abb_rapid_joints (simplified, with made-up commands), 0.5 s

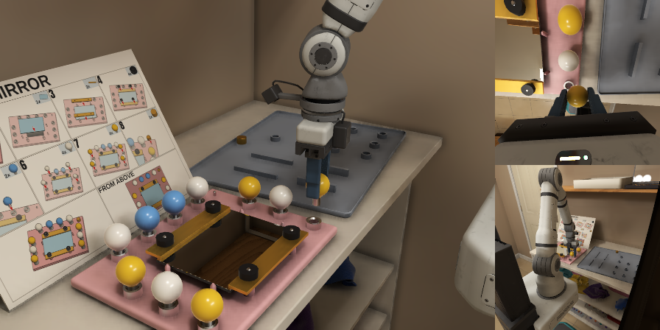R joints -22 21 132 -1 27 11, 411 138 86, 0 -1 -100, 20 -98 1, 38. Torso joints 510. Base. Camera 59 841 475, 52 -74 -41, -82 -58 0
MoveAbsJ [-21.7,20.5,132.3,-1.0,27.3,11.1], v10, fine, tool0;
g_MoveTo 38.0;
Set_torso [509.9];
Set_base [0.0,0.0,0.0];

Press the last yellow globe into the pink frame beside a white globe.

MoveAbsJ [-24.9,22.5,132.4,0.2,25.4,13.7], v60, fine, tool0;
g_MoveTo 28.0;
Set_base [0.0,0.1,0.0];
